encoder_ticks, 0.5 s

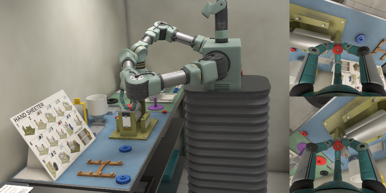R joints 112 13 -110 101 -96 86 -152, 451 -9 170, 0 -1 -100, 88 48 -1, 24, tips 0 -20 146, 19 10 147, -17 10 147. L joints 83 41 -71 114 -138 133 157, 451 191 171, 0 0 -100, -69 72 0, 25, tips 0 20 147, 17 -10 147, -18 -10 148. Torso joints 388. Base. Camera -42 1666 669, 26 -92 -28, -96 -26 -7
3321,2191,791,3202,955,3021,323,24,0,-20,146,19,10,147,-17,10,147,2994,2515,1239,3342,473,3563,3830,25,0,20,147,17,-10,147,-18,-10,148,388,0,0,2048

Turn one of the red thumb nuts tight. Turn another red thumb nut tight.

3301,2199,818,3202,927,3049,1077,7,0,-7,141,4,3,139,-2,1,139,3083,2531,1113,3340,599,3419,3159,7,0,9,142,2,0,139,0,-1,138,388,0,0,2048
